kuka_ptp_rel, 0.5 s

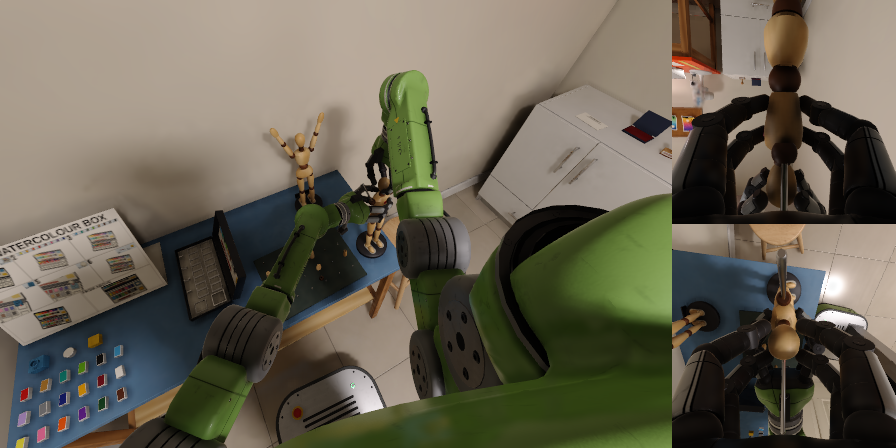R joints 19 -1 90 24 120 148 -93, 518 -349 1086, 0 0 -100, -97 -24 0, 23, tips 18 -20 146, 18 19 146, -18 20 147, -18 -20 147. L joints -40 11 50 20 79 -44 -155, 519 -349 1008, 22 -91 -35, 97 24 0, 23, tips 18 19 145, 18 -20 146, -18 -22 146, -18 21 146. Torso joints 803. Base. Head -23 56. Camera 100 -30 1638, 52 -22 -83, -39 -92 0

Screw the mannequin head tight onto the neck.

R: PTP_REL {A1 -0.17, A2 -0.02, A3 1.69, A4 -2.90, A5 1.46, A6 -2.18, A7 -49.16}
R: GRIP(11.0)
R: SET_thumb({thumb_x 0.1, thumb_y 8.5, thumb_z 0.8})
R: SET_index({index_x 0.0, index_y -7.2, index_z 0.0})
R: SET_middle({middle_x 0.0, middle_y -8.1, middle_z -0.1})
R: SET_ring({ring_x 0.0, ring_y 6.9, ring_z 0.0})
L: PTP_REL {A1 0.00, A2 0.24, A3 -0.48, A4 -0.11, A5 0.36, A6 0.15, A7 -0.55}
L: GRIP(8.8)
L: SET_middle({middle_x 0.0, middle_y 0.3, middle_z -1.1})
L: SET_ring({ring_x 0.0, ring_y -1.0, ring_z -1.4})
SET_torso({t1 2.3})
